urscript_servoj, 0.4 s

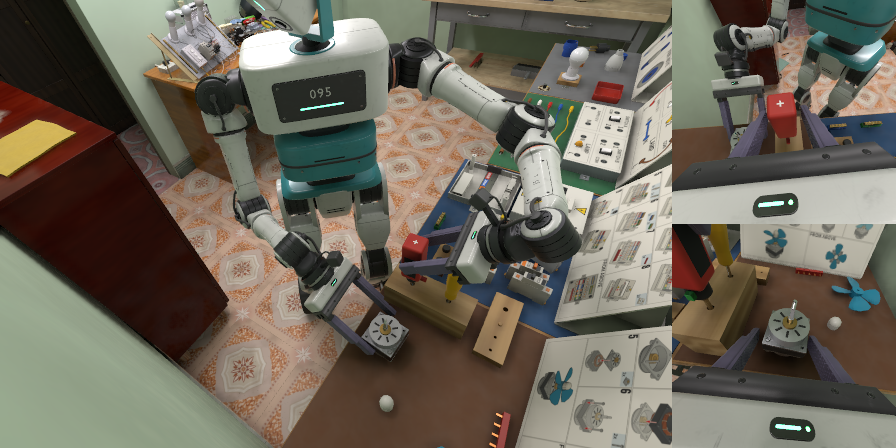R joints 20 0 -24 98 -152 69 -23, 551 40 37, 50 60 -63, 76 -65 0, 90. L joints 79 33 -72 61 -56 105 -93, 472 131 182, -48 -57 -67, -78 62 3, 62. Torso joints 369. Base. Camera 863 -25 759, -66 1 -75, 13 99 -10
servoj([0.3404, 0.0001, -0.4111, 1.7179, -2.6485, 1.1993, -0.3963]) # right
rq_move(75) # right
servoj([1.3833, 0.5673, -1.2493, 1.0606, -0.9763, 1.8262, -1.6159]) # left
rq_move(132) # left
set_torso([0.369])
set_base([0.000, 0.000, 0.0000])

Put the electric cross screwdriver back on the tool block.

servoj([1.4732, 0.6069, -1.3052, 1.3013, -1.1525, 1.7397, -1.4748]) # left
set_base([0.000, 0.000, -0.0003])
